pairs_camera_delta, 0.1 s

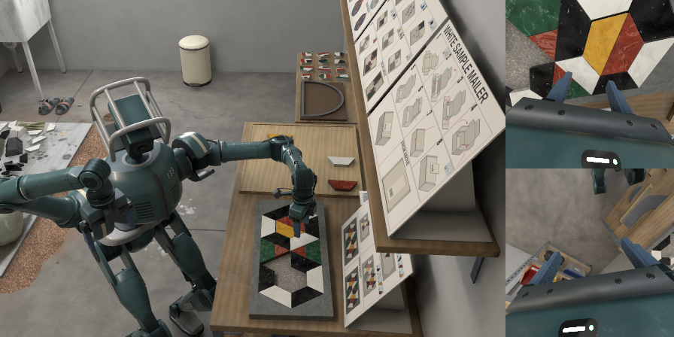R -376 177 1368, 3 79 62, 72 -44 53, 110. L 165 197 1724, 3 79 61, 47 -55 69, 63. Base. Camera 2130, -3 -79 -61

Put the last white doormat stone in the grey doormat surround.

R: position x=+0 y=+0 z=+0 | L: position x=+9 y=-39 z=+50 rotation rx=+0.0 ry=-2.3 rz=-1.1
